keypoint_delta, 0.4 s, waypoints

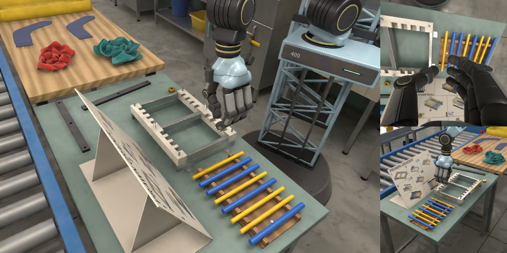R 116 456 610, 6 100 -8, 62 -10 -78, 18, tips 0 -24 175, 30 18 177, 0 18 177, -30 18 177. Base. Camera 1415, 3 63 77, 100 -5 0

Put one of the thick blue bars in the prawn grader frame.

R514533475505500491495500498t500502501i500502501m500502501r500502501
